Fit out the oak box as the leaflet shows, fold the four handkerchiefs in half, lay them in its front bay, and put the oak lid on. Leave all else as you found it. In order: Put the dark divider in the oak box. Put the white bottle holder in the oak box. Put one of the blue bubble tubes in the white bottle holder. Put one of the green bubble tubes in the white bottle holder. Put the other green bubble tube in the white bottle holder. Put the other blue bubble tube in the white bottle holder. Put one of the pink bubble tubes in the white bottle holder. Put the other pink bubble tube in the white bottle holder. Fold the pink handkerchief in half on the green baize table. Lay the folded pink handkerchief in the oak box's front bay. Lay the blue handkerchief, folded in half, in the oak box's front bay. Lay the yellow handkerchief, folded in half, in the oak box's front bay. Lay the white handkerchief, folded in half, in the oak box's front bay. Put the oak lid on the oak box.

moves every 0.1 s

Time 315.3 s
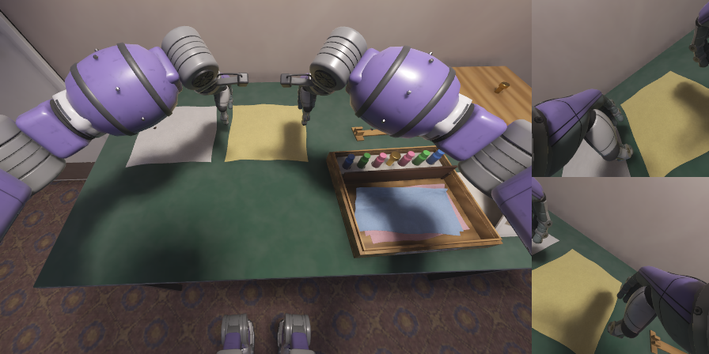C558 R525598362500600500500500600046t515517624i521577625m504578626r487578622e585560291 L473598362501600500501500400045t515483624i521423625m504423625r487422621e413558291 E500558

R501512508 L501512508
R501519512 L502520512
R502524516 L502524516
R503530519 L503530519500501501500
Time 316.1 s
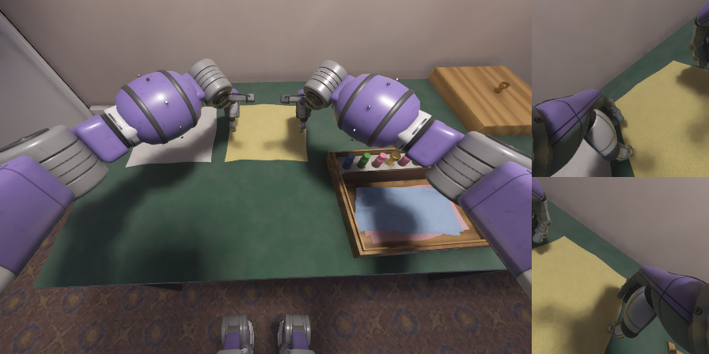C558 R527618375500600500501500600046t515517624i521577625m504578626r487578622e576566292 L475618375500600500499500400045t515483624i521423625m504423625r487422621e425565293 E500558

R500521506 L501521506
R500515503 L500516504e506502501
R500511501 L500511502
R500509501 L500508501
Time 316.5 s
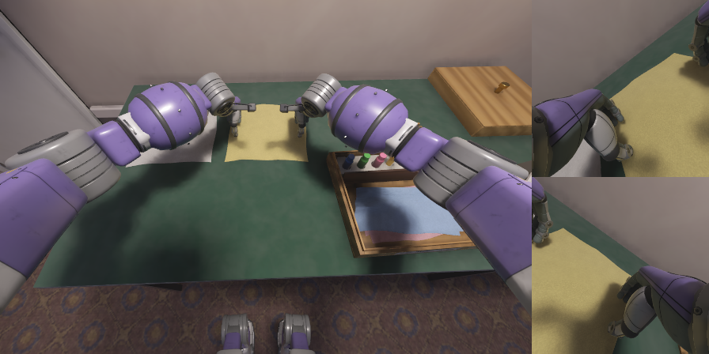C558 R527626376500600500501500600046t515517624i521577625m504578626r487578622e573569292 L475626377500600500499500400045t515483624i521423625m504423625r487422621e428566294 E500558

R499508500 L500509500
R500507500e500500501 L500508500
R500507500 L500507500
hold
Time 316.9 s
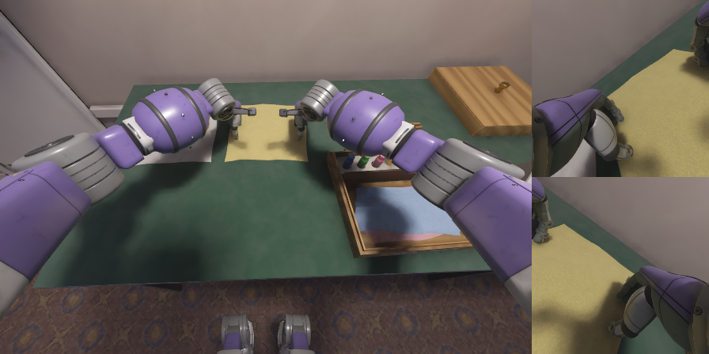C558 R527629377500600501501499600046t515516624i521577625m504577625r487578622e573569292 L475629377500600500499500400045t515483624i521423625m504423625r487422621e429568293 E500558

R500502500
hold
Lm500499500
Rt500505500i500497500m500497500r500497500 Lt500495500i500503500m500502500r500503500
Rt500507500i500495500m500495500r500495500 Lt500494500i500505500m500505500r500505500
Rr500495500
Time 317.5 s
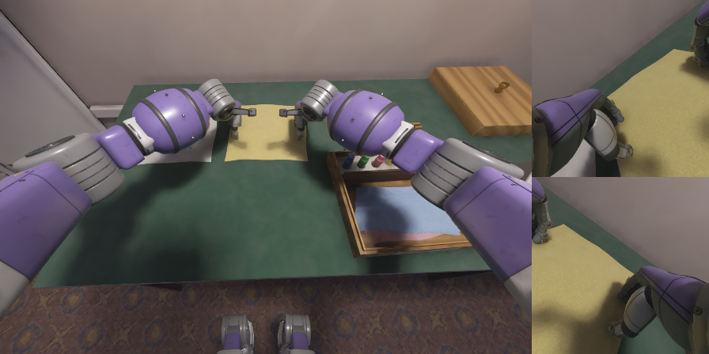C558 R527629377500600501501499600042t515517625i521575625m504575625r487576622e572569292 L475629377500600500499500400042t515482625i521425625m504424625r487424621e429568293 E500558

Ri500495500m500495500r500494500 L500502500t500495500i500505500m500505500r500505500
Rt500506500i500495500m500495500r500494500 Lt500495500i500505500m500505500r500505500
Ri500495500m500495500r500494500 Lt500495500i500505500m500505500r500505500
Rt500506500i500495500m500495500r500494500 Lt500494500i500505500m500505500r500505500
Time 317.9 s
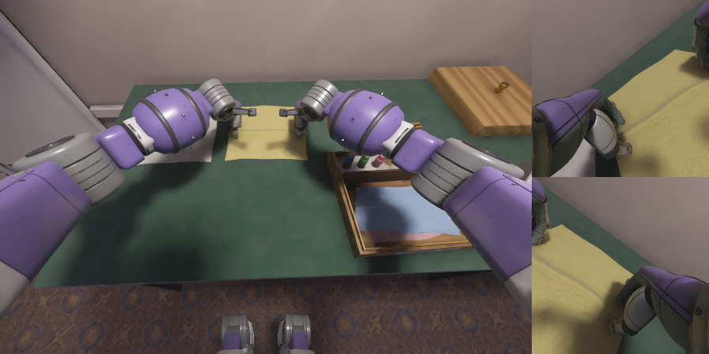C558 R527628377500600500501500600033t515520625i521568625m504569625r487568622e572569293 L475629377500600500499500400033t515479625i521431625m504431625r487431621e429568294 E500558

Rt500507500i500495500m500495500r500494500 Lt500493499i500505500m500505500r500505500
Rt501508499i500495500m500495500r500494500 Lt501492499i500505500m500505500r500505500
Rt501503499i500495500m500495500r500494500 Li500505500m500505500r500505500
Ri500495500m500495500r500494500 Lt500495500i500505500m500505500r500505500
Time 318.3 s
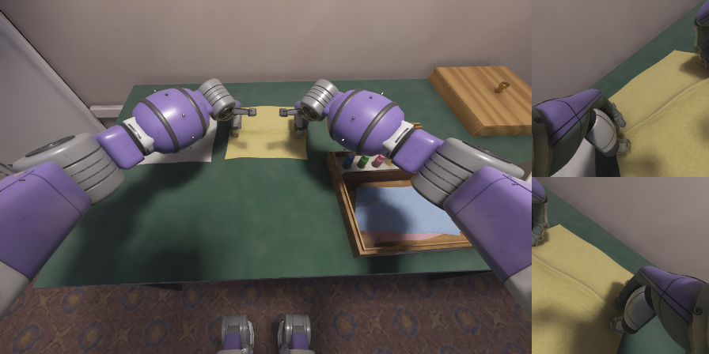C558 R527628377500600500501500600024t515524625i521562625m504563626r487561622e572569292 L475629377500600500499500400021t515472624i521436626m504436625r487437622e429568293 E500558

Ri500495500m500494500r500494500 Lt500496500i500506500m500505500r500505500
Ri500495500m500494500r500494500 Lt500496500i500506500m500505500r500505500
Ri500494500m500494500r500494499 Lt500496500i500507499m500505500r500505500
Rt500501500i500494500m500494500r500494499 Lt500496500i500508499m500505500r500505500
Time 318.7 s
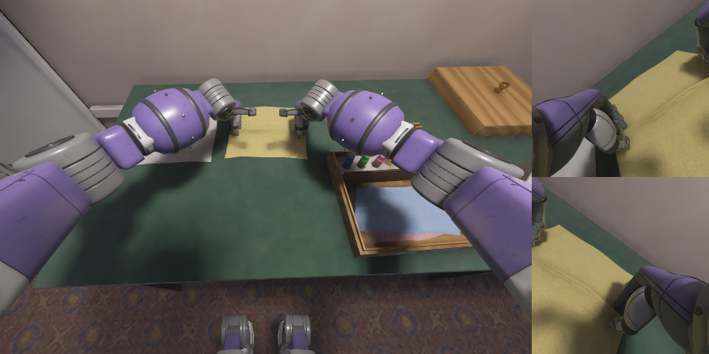C558 R527628377500600501501499600017t515524624i521556626m504557626r487553622e572569292 L475628377500600501499501400011t515468624i521441626m504442625r487443622e429568293 E500558

Ri500494500m500494500r500494500 Lt500496500i500507499m500505500r500505500
Ri501493499m500494500 Lt500495500i500506500m500505500r500505500
Ri501494498m500494499r500497500 Lt500495500i500506499m500505500r500505500
Rt500503500i500497499m500497500 Lt500495500i500507499m500506500r500505500
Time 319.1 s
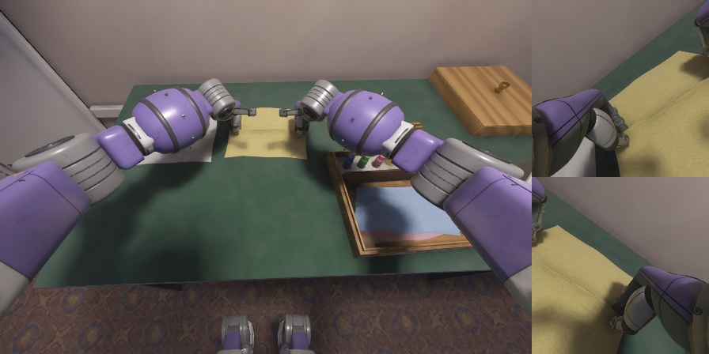C558 R527629377500600501501499600009t515524624i521548625m504550626r487547622e572569292 L475628377500600501499501400003t515465625i521447626m504447626r487449622e429568293 E500558

Rt501514497i499494497m500497498 Li500507498m500502499r500504500
Rt502524494i498489496m500495497 Lt501486496i499509497m500505497
Rt503530490i498485493m500493496 Lt502475490i498515494m501509495
Rt503526490 Lt503467485i497520491m501510495
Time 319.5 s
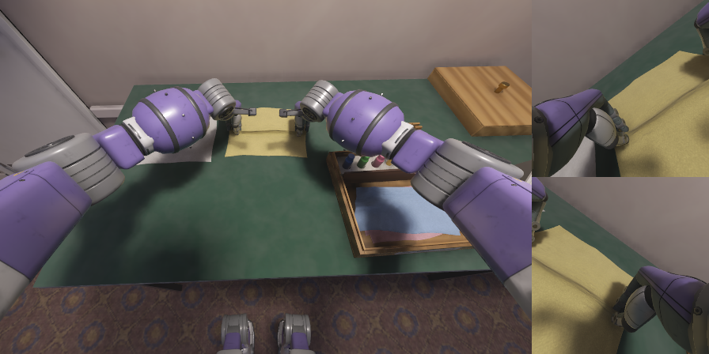C558 R527629377500600501501499600000t515532624i520545624m504547624r487547622e572569293 L475628377500600500499500400000t515464625i522450626m504449625r487453622e429568294 E500558

Rt503527490i499485493m501493497 Li497518492
Rt503528489m502492497
Rt503529489m502491496
Li498518492
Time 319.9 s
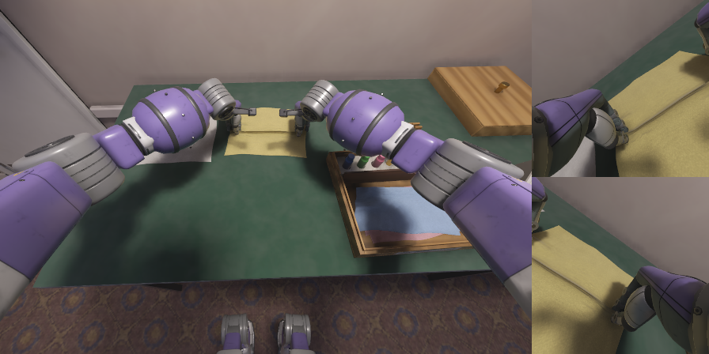C558 R527629377500600501501499600000t516532624i521545624m506547625r487547622e572569292 L475628377500600500499500400000t514463625i521450625m504450625r487453622e429568294 E500558

hold
hold
hold
R500496500 L499498500
R500491500 L499492500
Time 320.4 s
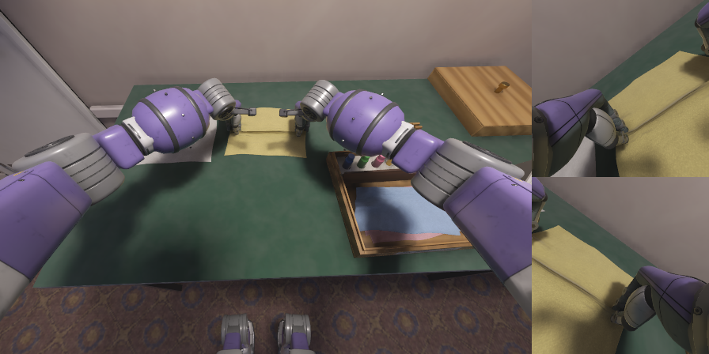C558 R527628376500600500501500600000t516532624i521545624m508547625r487547622e573569292 L475628377500600500499500400000t514463625i521451625m504449625r487453622e429567293 E500558

R500486501 L500487500
R500485500 L500484500
R500484500 L499484500
R500484500 L499484500
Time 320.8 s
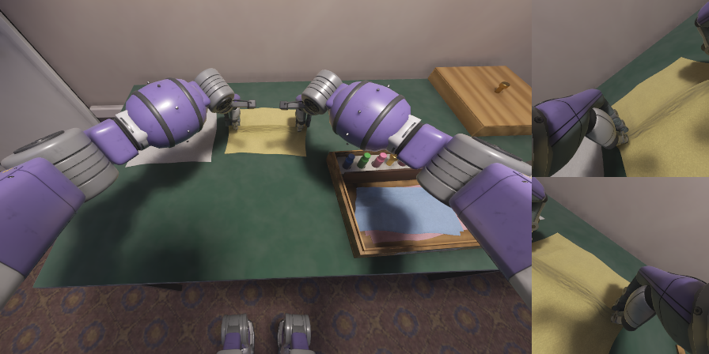C558 R527622376500600501501499600000t516532624i521545624m508547625r487547622e574567293 L475622377500600500499500400000t514463625i521451625m504449626r487453622e427565294 E500558

R500482500 L500483499
R500479499 L501479499
R500475499 L500475499
R500471499 L500471499e494486504
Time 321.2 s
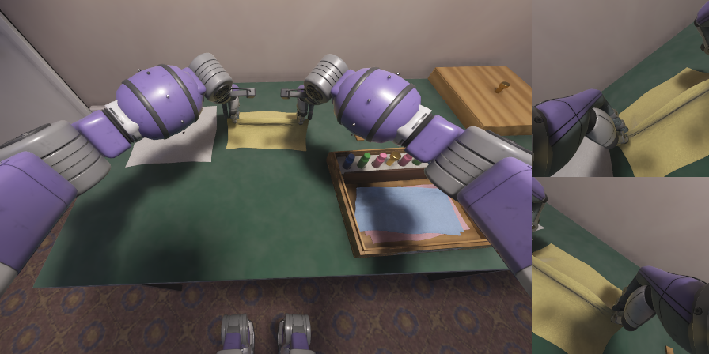C558 R527615376500600501501499600000t516532624i521545624m508547625r487547622e576564294 L475615377500600500499500400000t514463625i521451625m504449626r487453622e425563295 E500558

R500468498 L500468498e493484504
R500469496 L500468496
R500469492e509486502 L500469492
R500469487e512486500 L499469487
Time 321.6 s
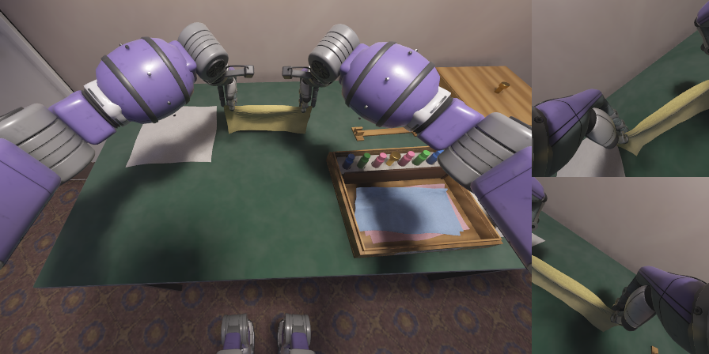C558 R527600374500600501501499600000t516532624i521545624m508547625r487547622e579559295 L475600375500600500499500400000t514463625i521451625m504449626r487453622e422557296 E500558

R500472480 L499472480
R500475473 L499474474
R500477469 L500477469
R500478467 L500479466
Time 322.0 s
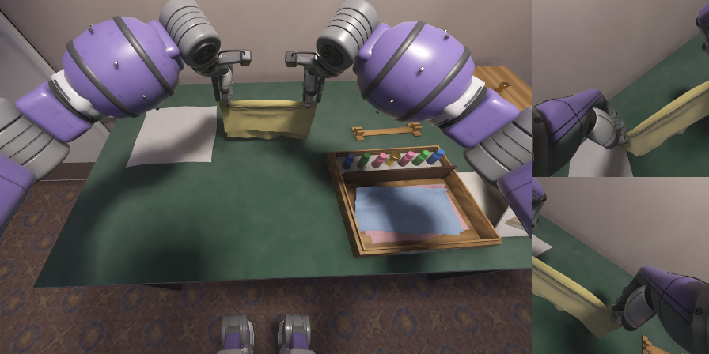C558 R527589364500600501501499600000t516532624i521545624m508547625r487547622e585556293 L475589365500600501499501400000t514463625i521451625m504449626r487453622e416554294 E500558

R499480466 L499481466
R499481467 L499482467e486492494
R500482467 L500482467
R500482468e511492496 L500481468
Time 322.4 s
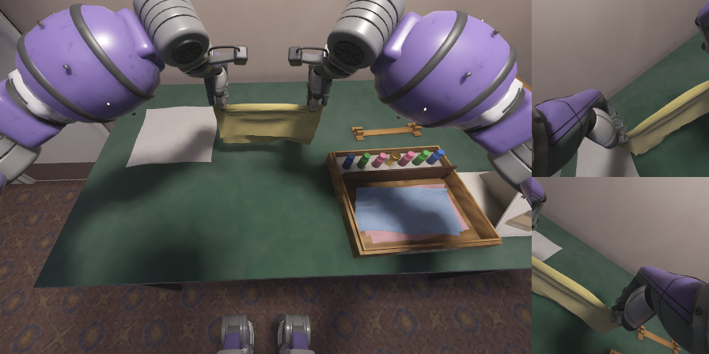C558 R527581350500600501501499600000t516532624i521545624m508547625r487547622e591554290 L475581350500600501499501400000t514463625i521451625m504449626r487453622e409551291 E500558

R499485473 L500485473
R500487478 L500487478
R500491485 L500491485
R500494491 L500494490
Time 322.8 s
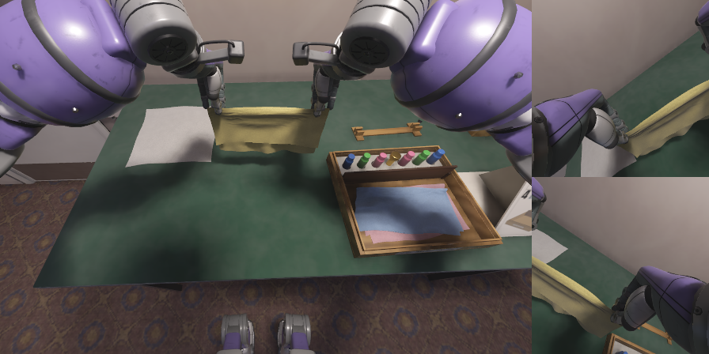C558 R527575340500600501501499600000t516532624i521545624m508547625r487547622e594552289 L475575341500600501499501400000t514463625i521451625m504449626r487453622e407550290 E500558

R500497495
hold
L500500500
hold
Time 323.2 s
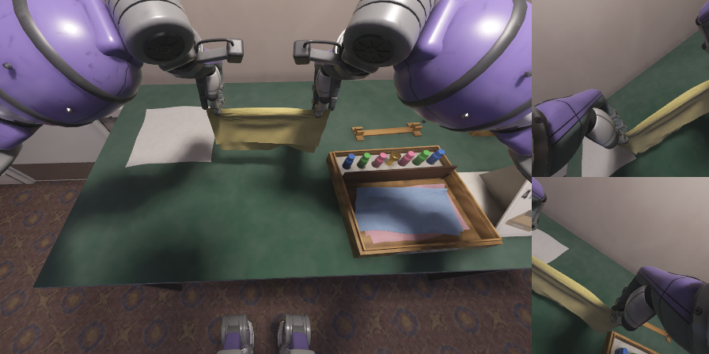C558 R527574339500600501501499600000t516532624i521545624m508547625r487547622e594551289 L475574339500600500499500400000t514463625i521451625m504449626r487453622e407549289 E500558

hold
hold
hold
hold
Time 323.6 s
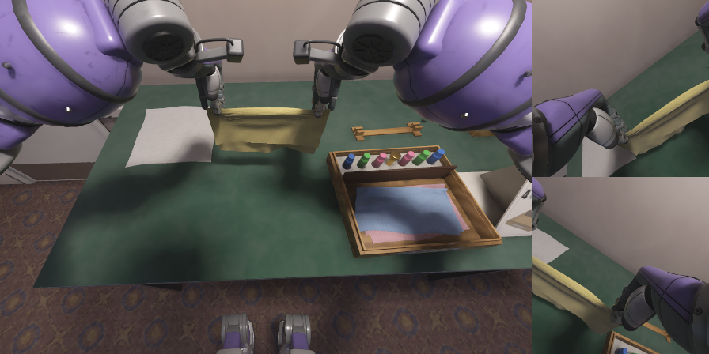C558 R527574339500600501501499600000t516532624i521545624m508547625r487547622e594551289 L475574339500600500499500400000t514463625i521451625m504449626r487453622e407549289 E500558

hold
hold
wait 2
B499497500
B497494501
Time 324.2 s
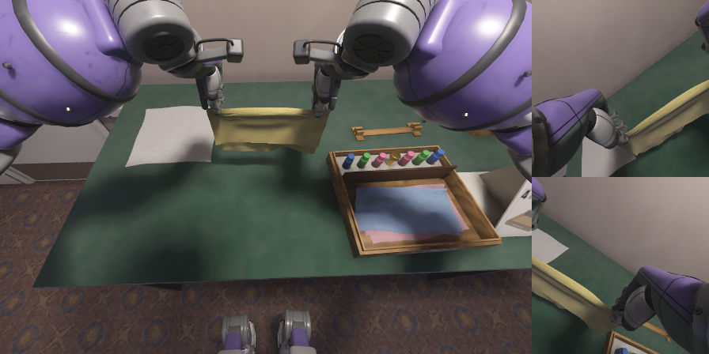C558 R527574339500600501501499600000t516532624i521545624m508547625r487547622e594551289 L475574339500600500499500400000t514463625i521451625m504449626r487453622e407549289 E500558

B496490501
R501500499 B494487501
B493484501
B491481502
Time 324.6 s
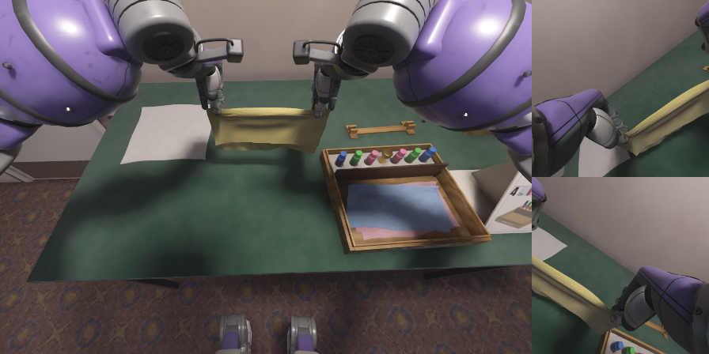C558 R527574339500600501501499600000t516532624i521545624m508547625r487547622e593551289 L475574339500600500499500400000t514463625i521451625m504449626r487453622e406549290 E500558

B490478503
B489475503
R501500500 B488472503
B487470503
